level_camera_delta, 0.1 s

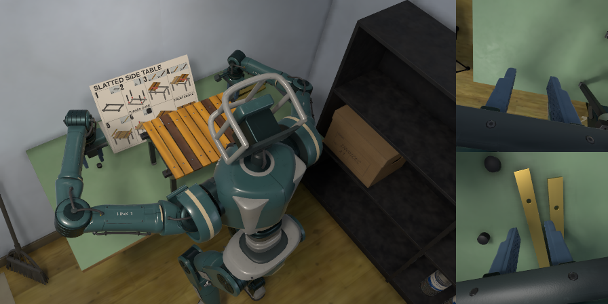R 117 1342 1296, 0 100 0, -63 0 78, 33. L -368 1142 766, 0 100 -1, 84 0 55, 42. Base. Camera 1416, 6 81 59, 100 -7 0

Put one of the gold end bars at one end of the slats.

R500505500501500500500 L453501477500500501500 B500500500
